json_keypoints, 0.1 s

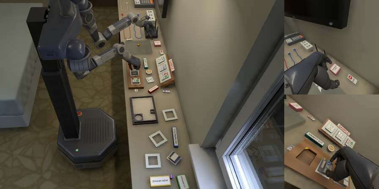R 409 153 66, 0 1 -100, 100 0 0, 15, tips 15 25 124, 15 67 125, 6 43 74, -10 40 66, -21 39 59. L 577 466 150, 47 -27 -84, -50 -86 0, 40, tips 15 -9 125, 15 -84 126, 6 -44 75, -10 -40 66, -22 -39 60. Base. Camera 252 -1131 1327, 11 63 -77, 99 -11 6
{"right": {"points": [408.5, 152.6, 186.4, 390.8, 153.5, 66.4, 426.2, 153.5, 66.4], "thumb": [15.0, 24.9, 124.2], "index": [15.4, 67.4, 125.2], "middle": [6.3, 43.1, 74.2], "ring": [-9.6, 40.1, 66.0], "little": [-21.0, 39.4, 59.3]}, "left": {"points": [520.4, 498.5, 251.0, 561.4, 439.9, 150.0, 591.6, 491.9, 150.1], "thumb": [14.9, -9.0, 124.5], "index": [15.3, -84.5, 125.8], "middle": [6.4, -43.9, 74.5], "ring": [-9.8, -40.1, 66.2], "little": [-21.6, -38.9, 59.7]}, "base": [0.0, 0.0, 0.000]}

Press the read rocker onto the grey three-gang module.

{"right": {"points": [408.4, 152.5, 186.1, 393.5, 153.5, 66.1, 423.3, 153.5, 66.1], "thumb": [15.4, 29.6, 123.1], "index": [15.9, 61.5, 124.2], "middle": [6.3, 43.2, 73.7], "ring": [-10.1, 40.1, 64.9], "little": [-21.6, 39.4, 59.5]}, "left": {"points": [520.3, 498.4, 251.0, 561.3, 439.8, 150.1, 591.6, 492.0, 150.1], "thumb": [15.0, -8.8, 124.7], "index": [15.3, -85.1, 125.8], "middle": [6.4, -43.4, 73.8], "ring": [-9.9, -40.4, 65.7], "little": [-21.3, -39.3, 59.0]}, "base": [0.0, -0.2, 0.000]}
